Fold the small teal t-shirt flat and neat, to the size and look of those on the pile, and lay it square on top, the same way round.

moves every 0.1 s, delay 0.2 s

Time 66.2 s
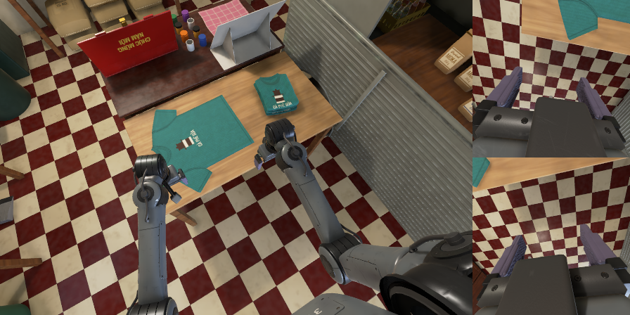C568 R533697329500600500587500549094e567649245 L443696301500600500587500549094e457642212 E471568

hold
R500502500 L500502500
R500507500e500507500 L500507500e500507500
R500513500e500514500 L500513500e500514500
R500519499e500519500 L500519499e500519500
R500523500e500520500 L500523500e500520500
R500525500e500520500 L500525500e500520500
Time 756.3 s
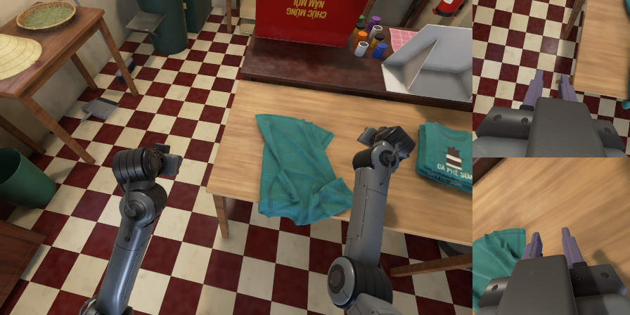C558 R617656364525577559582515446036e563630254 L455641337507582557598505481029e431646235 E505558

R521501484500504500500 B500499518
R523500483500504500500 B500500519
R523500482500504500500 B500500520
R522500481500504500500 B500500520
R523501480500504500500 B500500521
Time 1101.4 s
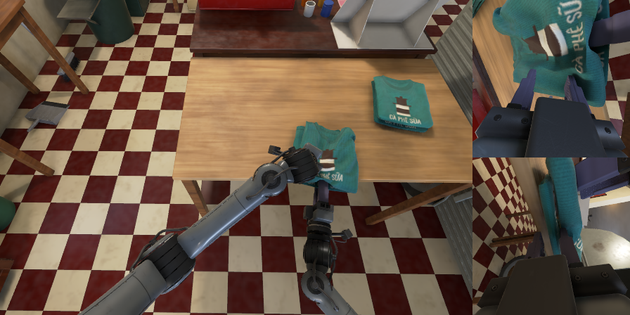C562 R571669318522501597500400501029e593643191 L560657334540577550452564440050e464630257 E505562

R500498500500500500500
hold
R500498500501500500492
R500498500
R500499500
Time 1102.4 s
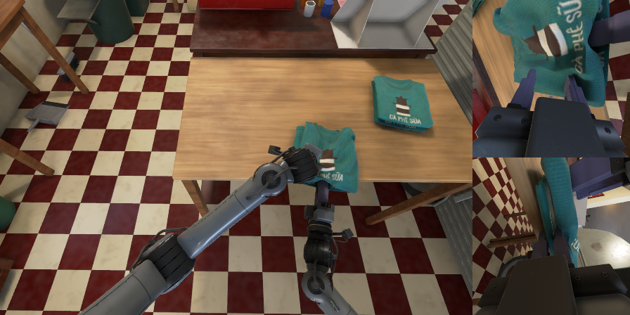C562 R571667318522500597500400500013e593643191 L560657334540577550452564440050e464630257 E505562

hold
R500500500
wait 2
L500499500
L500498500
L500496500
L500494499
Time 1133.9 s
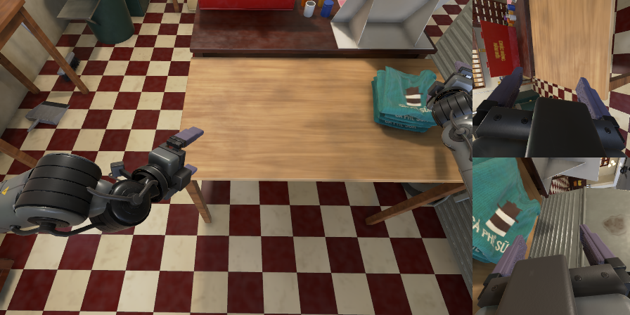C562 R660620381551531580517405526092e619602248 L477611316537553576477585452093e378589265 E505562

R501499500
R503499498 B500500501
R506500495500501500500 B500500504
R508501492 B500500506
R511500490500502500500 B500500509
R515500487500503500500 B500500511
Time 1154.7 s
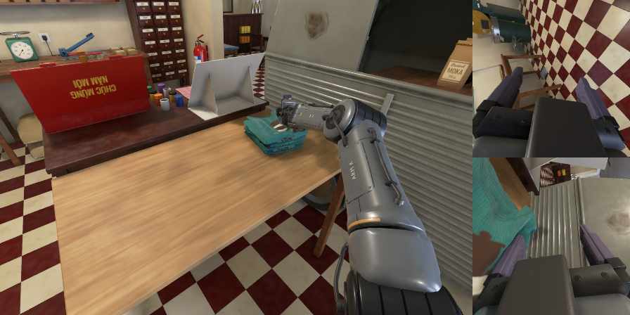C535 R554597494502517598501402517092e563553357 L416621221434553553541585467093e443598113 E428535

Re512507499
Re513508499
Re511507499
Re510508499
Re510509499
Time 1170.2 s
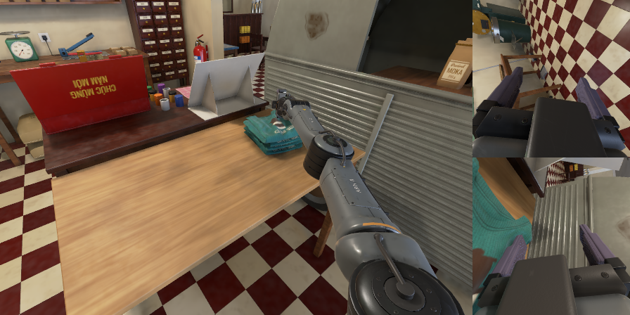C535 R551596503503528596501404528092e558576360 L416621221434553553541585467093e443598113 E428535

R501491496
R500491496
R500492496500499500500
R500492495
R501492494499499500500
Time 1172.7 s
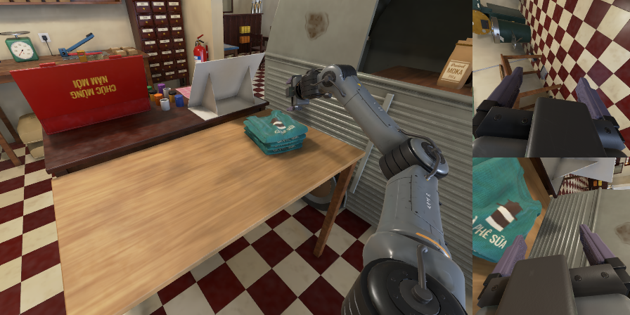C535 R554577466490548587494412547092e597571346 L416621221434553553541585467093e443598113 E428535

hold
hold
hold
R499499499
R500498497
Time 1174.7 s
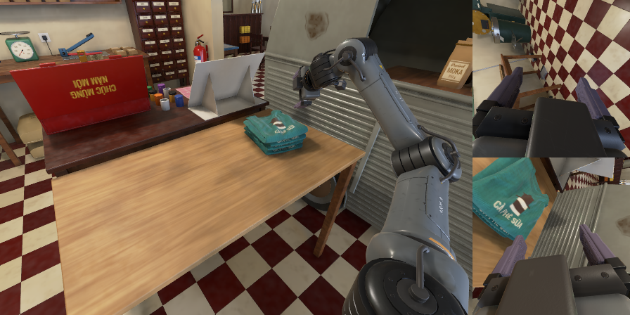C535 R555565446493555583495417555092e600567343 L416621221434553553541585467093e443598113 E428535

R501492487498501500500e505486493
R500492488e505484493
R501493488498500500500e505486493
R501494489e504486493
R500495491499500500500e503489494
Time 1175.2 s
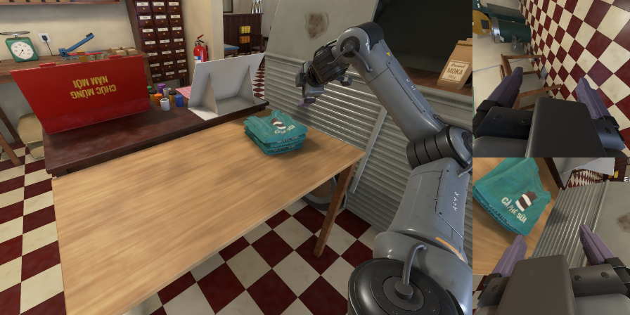C535 R556561439494558581495418558092e603559339 L416621221434553553541585467093e443598113 E428535

R500496494e502491496
R501497497e502492496
R500499498e501496498
R500500499500500500500e500497499
Re499498500
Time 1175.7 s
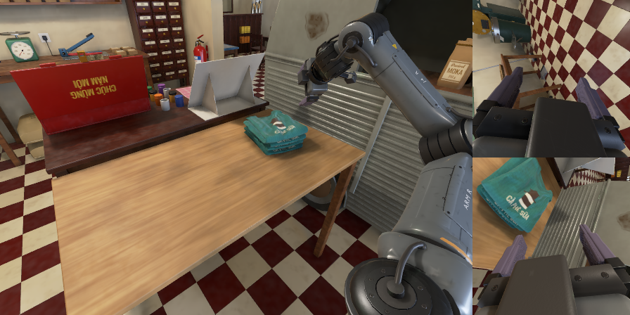C535 R556559436494559581496419558092e605555337 L416621221434553553541585467093e443598113 E428535

hold
hold
hold
hold
hold
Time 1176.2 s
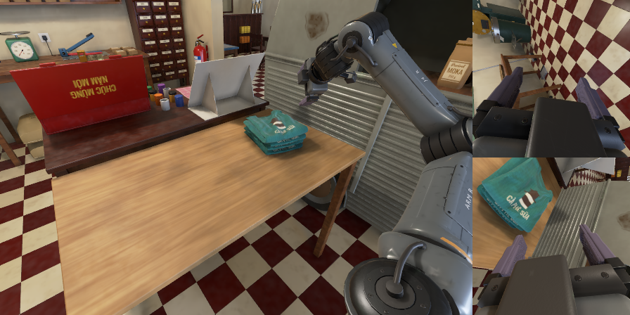C535 R556559436494559581496419558092e605554336 L416621221434553553541585467093e443598113 E428535

hold
hold
hold
hold
hold
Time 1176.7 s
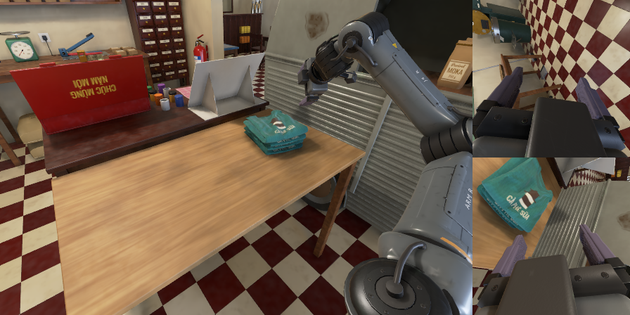C535 R556559436494559581496419558092e605554336 L416621221434553553541585467093e443598113 E428535

done
